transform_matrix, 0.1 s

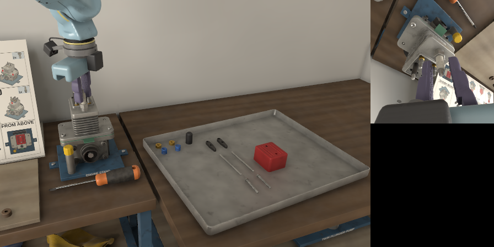R 536 -200 195, 0 0 -100, -79 61 0, 23. Base. Camera -201 -146 507, 81 -33 -48, -36 -93 3
matrix: -0.609 -0.793 0.002 0.536 -0.793 0.609 0.000 -0.200 -0.001 -0.001 -1.000 0.195; gripper: 0.023
base: 0.000 0.000 0.000

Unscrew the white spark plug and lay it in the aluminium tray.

matrix: -0.907 -0.422 0.002 0.532 -0.422 0.907 0.000 -0.203 -0.001 -0.001 -1.000 0.197
